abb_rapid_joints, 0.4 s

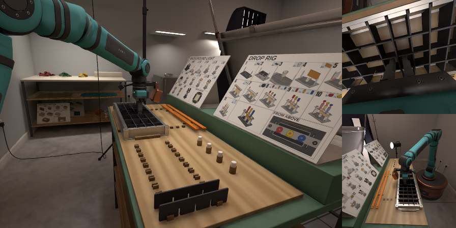R joints -38 16 91 0 72 48, 649 464 46, 0 0 -100, 18 98 0, 20. Camera 314 -360 299, 52 81 -27, 85 -53 5
MoveAbsJ [-38.2,16.4,91.4,0.1,72.2,48.3], vmax, fine, tool0;
g_MoveTo 19.7;

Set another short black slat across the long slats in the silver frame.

MoveAbsJ [-38.2,16.1,90.9,0.2,72.9,48.2], vmax, fine, tool0;
